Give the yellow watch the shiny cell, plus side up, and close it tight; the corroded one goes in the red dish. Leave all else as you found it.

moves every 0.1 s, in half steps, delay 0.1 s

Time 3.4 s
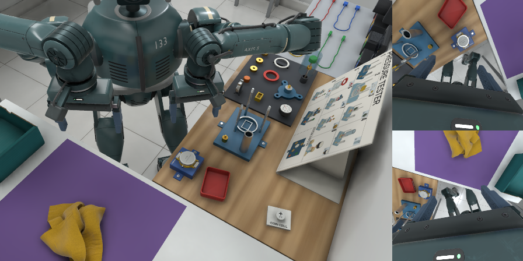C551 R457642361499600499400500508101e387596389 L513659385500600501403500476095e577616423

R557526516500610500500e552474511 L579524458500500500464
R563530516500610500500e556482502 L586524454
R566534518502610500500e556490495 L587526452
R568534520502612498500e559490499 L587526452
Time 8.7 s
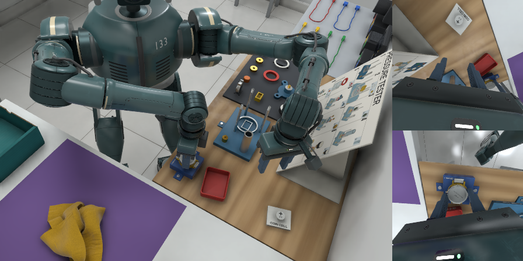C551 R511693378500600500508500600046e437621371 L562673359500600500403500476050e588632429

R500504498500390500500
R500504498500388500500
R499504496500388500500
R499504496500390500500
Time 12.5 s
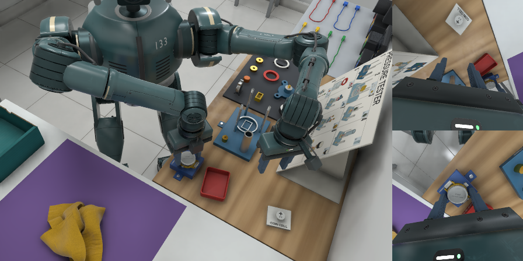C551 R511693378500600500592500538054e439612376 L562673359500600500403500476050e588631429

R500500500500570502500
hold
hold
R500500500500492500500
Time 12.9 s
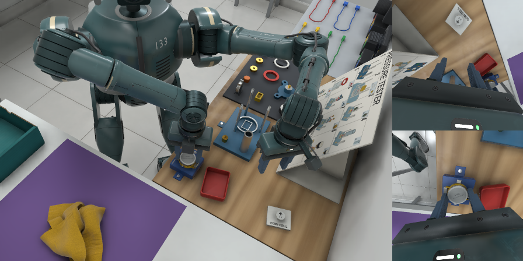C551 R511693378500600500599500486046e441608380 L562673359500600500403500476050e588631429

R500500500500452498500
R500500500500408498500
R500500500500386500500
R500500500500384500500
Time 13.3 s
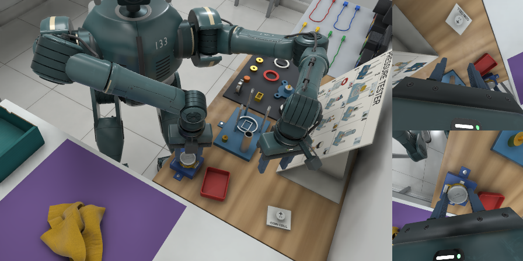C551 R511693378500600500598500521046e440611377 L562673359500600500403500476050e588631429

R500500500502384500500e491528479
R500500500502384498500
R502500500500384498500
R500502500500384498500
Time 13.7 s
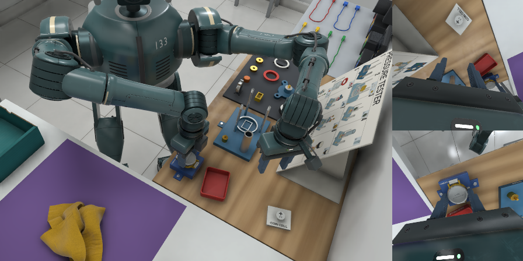C551 R511693378500600500556500583046e438617372 L562673359500600500403500476050e588631429

R500502500500384500500
R500502500500382500500
R500502500500384500500e498522490
R500502500502384500500
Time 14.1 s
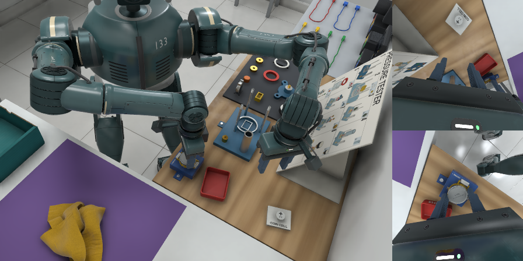C551 R511693378500600500463500593046e437624369 L562673359500600500403500476050e588631429

R500502500502382500500
R500502500502384500500
R500502500500384500500e499516494
R500502500500382500500
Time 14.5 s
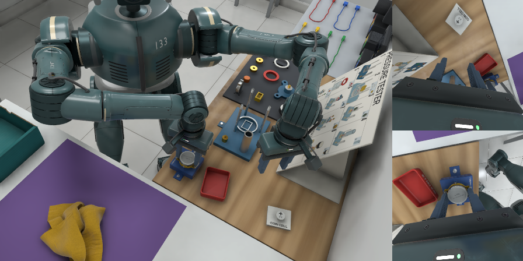C551 R511693378500600500405500532046e436629367 L562673359500600500403500476050e588631429

R500502500500382500500
R500502500500384500500
R500502500500384500500
R500502500500384500500
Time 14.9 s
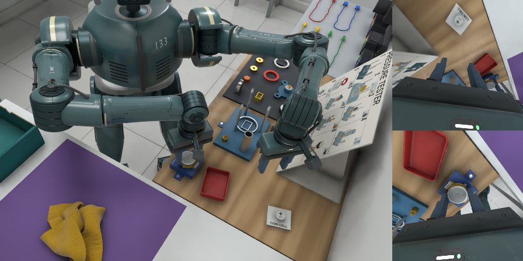C551 R511693378500600500410500457046e436633366 L562673359500600500403500476050e588631429

R500502500500384500500
R500502498500392500510e500510498
R500502498500430500508
hold
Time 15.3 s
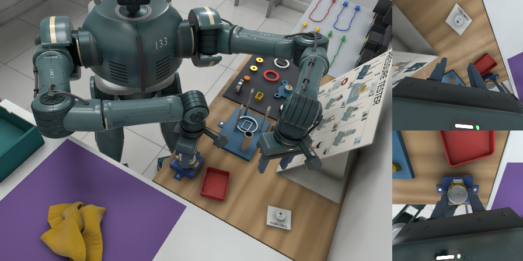C551 R511693378500600500483500402048e436637365 L562673359500600500403500476050e588631429

hold
hold
R500500500500500500500
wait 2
R500500502500548500500
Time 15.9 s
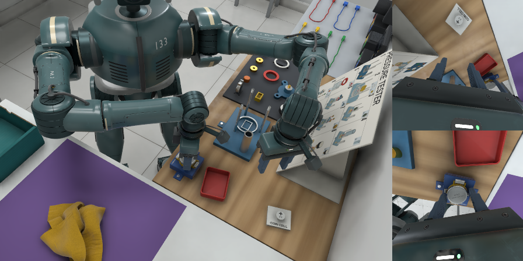C551 R511693378500600500494500400054e436637365 L562673359500600500403500476050e588632429

R498500502500598500500
R498500502500616500500
R500500500500616500500
R500500500500616500500e501478506
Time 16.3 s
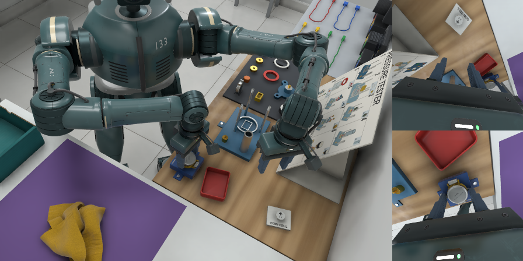C551 R511693378500600500433500426054e436635365 L562673359500600500403500476050e588632429

R500500500500616500500
R500500502500616500500
R500500500502616500500
R500500500502616500500
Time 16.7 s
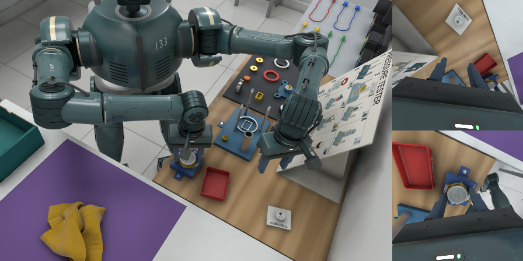C551 R511693378500600500400500503054e436631366 L562673359500600500403500476050e588631429

R500498500500618500500e504474509
R502498500500618500500
R500500500500616502500
R500502500500616502500
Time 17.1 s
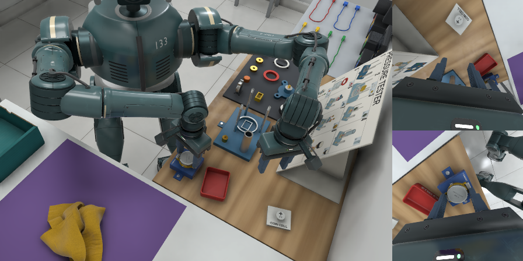C551 R511693378500600500439500579054e436626368 L562673359500600500403500476050e588631429

R500500500500616500500e503470514
R500500500500616500500
R500498500500616500500
R500498500500616500500
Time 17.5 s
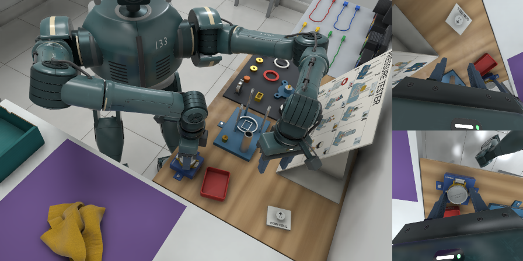C551 R511693378500600500520500598054e437621371 L562673359500600500403500476050e588631429

R500500500500616502500
R500500502500618502500e512466524
R500500500500618500500
R500500500500616500500
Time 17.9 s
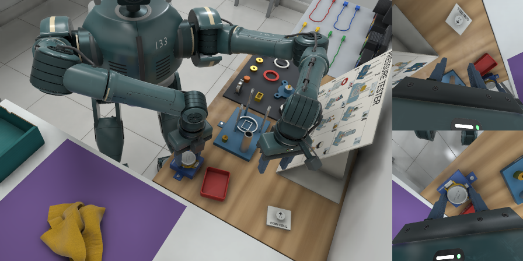C551 R511693378500600500588500547054e439614375 L562673359500600500403500476050e588631429

R500500500500608502483
R500498500500568502500
R500498500500524500500
R500500500
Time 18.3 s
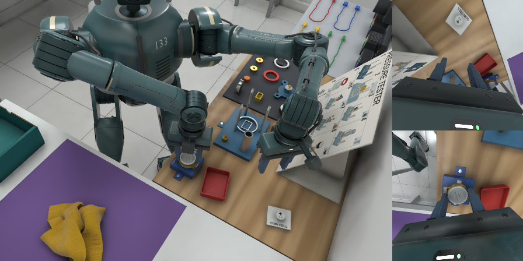C551 R511693378500600500599500486046e441609379 L562673359500600500403500476050e588631429

R500500500500492500500
R500500500500452500500
R500500500500408500500
R500500500500386498500
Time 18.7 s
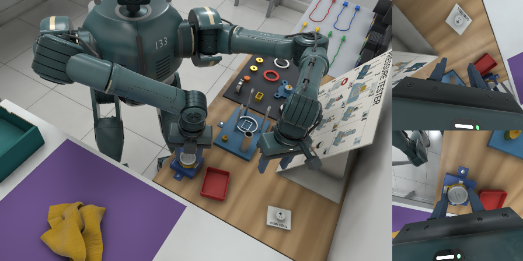C551 R511693378500600500599500510046e440610378 L562673359500600500403500476050e588631429

R500500500500382498500e489528478
R500500500500384498500
R500500500500384500500
R500500500500382500500
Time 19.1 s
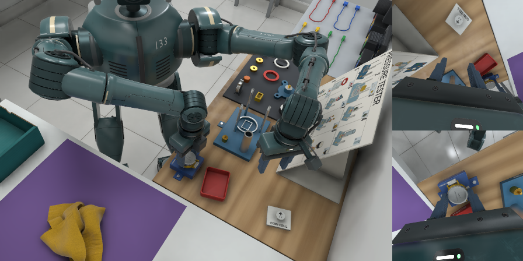C551 R511693378500600500565500576046e438616373 L562673359500600500403500476050e588631429

R500500500500384500500
R500500500500384498500e495524487
R500500500502384500500
R500500500500382500500
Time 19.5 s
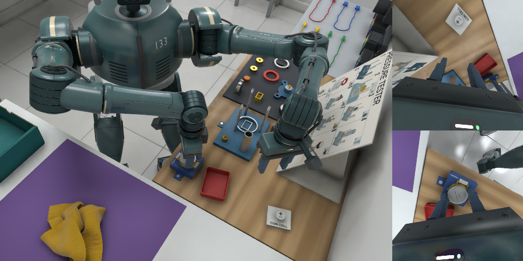C551 R511693378500600500473500596046e437623369 L562673359500600500403500476050e588631429

R500500500500382500500
R500500502500384500500e498520492
R500502502502384500500
R500500500502384500500
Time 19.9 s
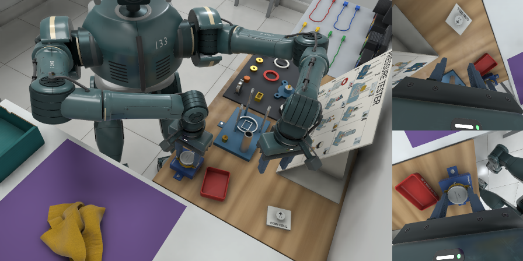C551 R511693378500600499409500542046e436628367 L562673359500600500403500476050e588631429

R500500500502384500500
R500502500500382500500e499516496
R500502502500382498500
R500502500500382500500
